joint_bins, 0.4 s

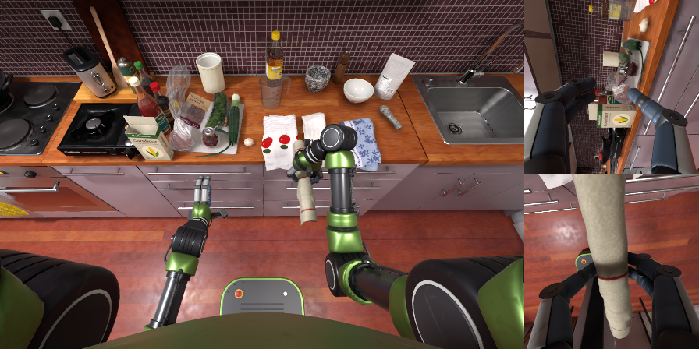R joints -3 7 113 39 -112 110, 484 -149 1033, 2 -7 -100, 0 -100 7, 33, tips 0 -26 145, 12 23 147, -12 25 147. L joints -10 -34 124 -9 -46 13, 461 192 1032, 100 0 -8, -8 0 -100, 45, tips 0 32 145, 12 -30 147, -12 -30 147. Torso joints 747. Base. Head 0 60. Camera 99 -2 1736, 50 0 -87, 0 -100 0

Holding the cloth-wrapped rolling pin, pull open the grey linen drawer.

128 128 128 128 128 128 37 128 128 128 128 128 128 128 128 128 127 128 128 127 128 129 89 128 128 128 128 128 128 128 128 128 128 126 137 128 128 128
